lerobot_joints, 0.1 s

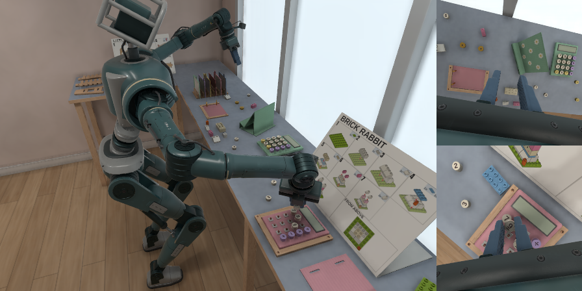R joints 71 86 -79 74 -69 73 -68, 423 -557 78, 22 29 -93, 78 -62 -1, 18. L joints 102 39 -71 100 -91 102 58, 494 156 314, 33 -6 -94, -6 -100 4, 31. Torso joints 308. Base. Camera 13 -1092 715, 24 80 -55, 95 -31 -3
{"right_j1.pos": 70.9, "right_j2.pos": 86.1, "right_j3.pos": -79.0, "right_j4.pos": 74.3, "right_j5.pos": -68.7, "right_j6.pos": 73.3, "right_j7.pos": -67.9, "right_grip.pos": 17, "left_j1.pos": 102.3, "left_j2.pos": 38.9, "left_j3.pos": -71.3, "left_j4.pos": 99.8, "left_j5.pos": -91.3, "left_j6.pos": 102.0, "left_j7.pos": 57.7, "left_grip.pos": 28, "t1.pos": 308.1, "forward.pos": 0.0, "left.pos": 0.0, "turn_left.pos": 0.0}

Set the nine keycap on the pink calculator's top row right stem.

{"right_j1.pos": 76.5, "right_j2.pos": 83.9, "right_j3.pos": -86.6, "right_j4.pos": 65.0, "right_j5.pos": -66.2, "right_j6.pos": 74.1, "right_j7.pos": -76.1, "right_grip.pos": 12, "left_j1.pos": 102.5, "left_j2.pos": 39.0, "left_j3.pos": -71.4, "left_j4.pos": 99.7, "left_j5.pos": -91.2, "left_j6.pos": 101.9, "left_j7.pos": 57.7, "left_grip.pos": 28, "t1.pos": 307.6, "forward.pos": -0.1, "left.pos": -0.2, "turn_left.pos": 0.0}
